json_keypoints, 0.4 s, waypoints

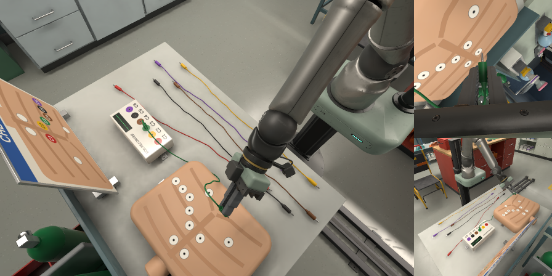R 654 -11 184, 74 16 -65, 36 72 60, 11. Camera 766 24 741, -32 -32 -89, -74 67 2
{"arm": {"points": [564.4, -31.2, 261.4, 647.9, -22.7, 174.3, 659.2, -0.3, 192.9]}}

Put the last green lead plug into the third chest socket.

{"arm": {"points": [596.0, -59.1, 243.2, 691.4, -80.7, 173.0, 696.9, -62.0, 177.4]}}
